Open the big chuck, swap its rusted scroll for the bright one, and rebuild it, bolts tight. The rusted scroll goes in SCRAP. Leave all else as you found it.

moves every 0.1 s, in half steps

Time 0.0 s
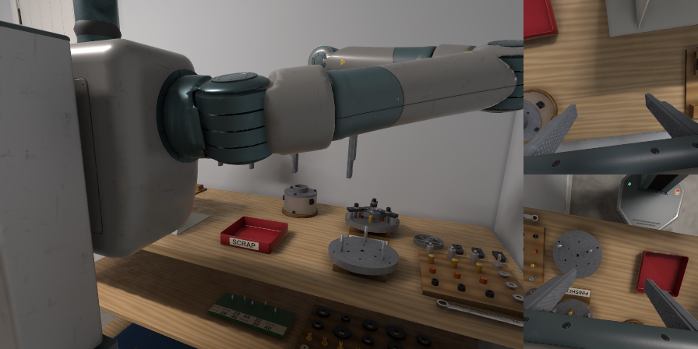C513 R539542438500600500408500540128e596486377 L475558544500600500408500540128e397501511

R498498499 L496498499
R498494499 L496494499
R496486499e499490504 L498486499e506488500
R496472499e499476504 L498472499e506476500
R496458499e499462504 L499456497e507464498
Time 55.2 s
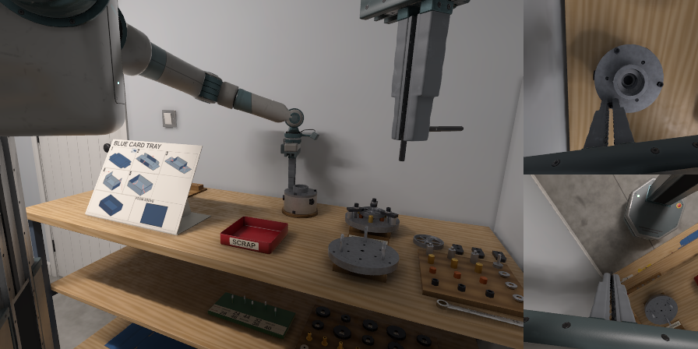C513 R540509330500600500458500591005e518444248 L531577539500600500477500403008e449482532

L497498501500502500508
hold
hold
hold
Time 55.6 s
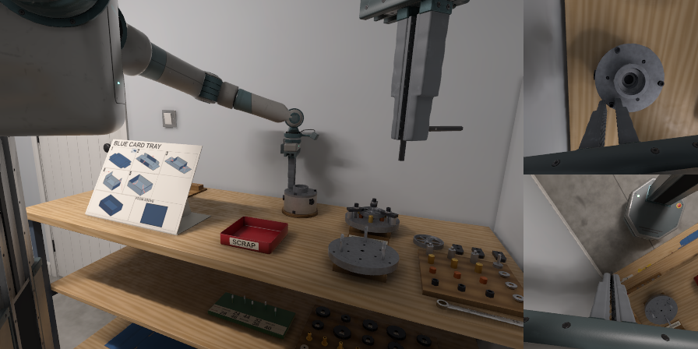C513 R540508330500600499458500591005e518444248 L531577539500600500477500403016e449482532

L499500497500534500500
L498500499500580500500e508500495
L496500499500620500500
L498498499501638498500
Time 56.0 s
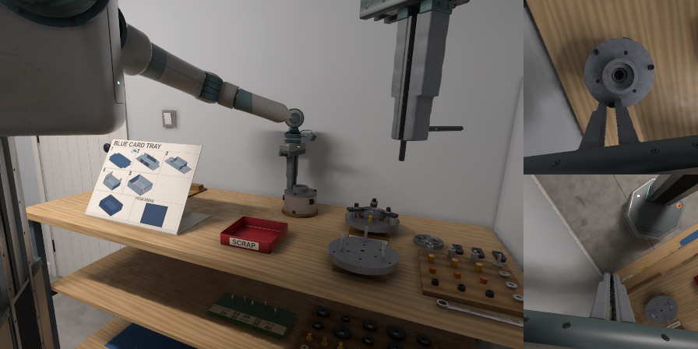C513 R540508330500600500458500591005e518444248 L531577539500600500444500417016e450482532

L496498499501644498500e507496498
L498498499500646500500
L498498499500646500500
L498498499500644500500
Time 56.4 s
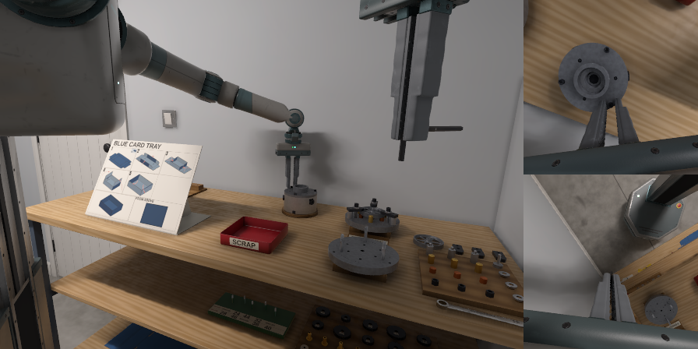C513 R540509330500600500458500591005e518444248 L531577539500600500401500488016e450482532

L498498499500644500500e510498495
L498498499500644500500
L498498499500646500500
L496498499500646500500
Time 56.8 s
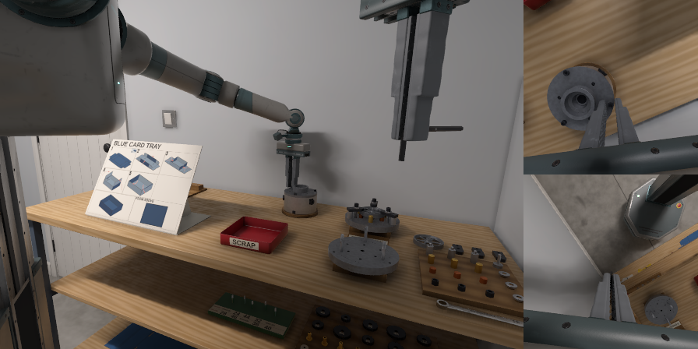C513 R540509330500600500458500591005e518444248 L531577539500600500433500574016e450482532

L496498499501646498500e507500498
L498498499501644498500
L498496499501644498500
L498498499500644500500e510498495
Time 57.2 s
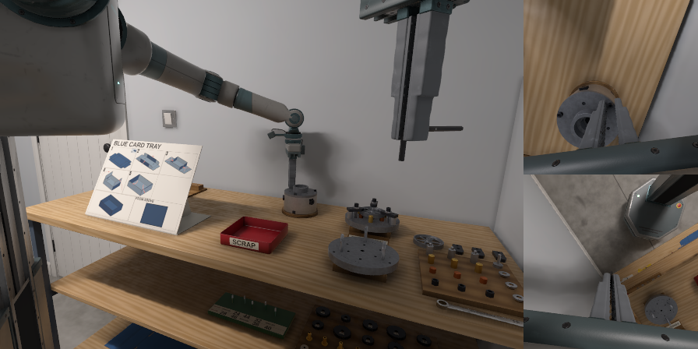C513 R540508330500600500458500591005e518444248 L531577539500600500511500599016e450481532

L496498499500646500500
L498498499500646500500
L498498499500646500500
L497498501500644500500e510498495
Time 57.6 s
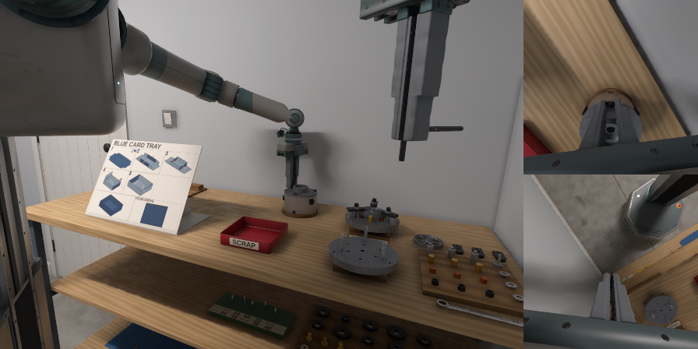C513 R540509330500600500458500591005e518444248 L531577539500600500582500557016e450481532

L497498501500644500500
L497498501501644498500
L498498499501646498500
L496498499501646498500e507500498
